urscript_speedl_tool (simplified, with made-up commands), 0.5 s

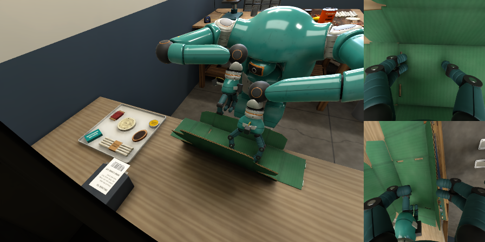R 140 487 565, -19 93 -31, 58 36 73, 45, tips 0 -33 129, 12 29 130, -12 29 130. L 188 554 405, -19 90 -38, -84 6 54, 70, tips 0 44 146, 12 -43 147, -12 -42 146. Base. Camera 576, -6 67 74, 100 8 0

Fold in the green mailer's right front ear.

right: speedl(in_tool([0.112, 0.014, -0.051, -0.62, -0.12, 1.25]), a=5)
right: rq_move(158)
right: set_thumb([0.000, 0.000, 0.000])
right: set_index([0.000, 0.000, 0.000])
right: set_middle([0.000, 0.000, 0.000])
left: speedl(in_tool([0.000, 0.000, 0.000, 0.00, 0.00, 0.00]), a=5)
left: rq_move(108)
left: set_thumb([0.000, 0.000, 0.000])
left: set_index([0.000, 0.000, 0.000])
left: set_middle([0.000, -0.002, 0.002])
set_base([0.000, 0.000, 0.000])
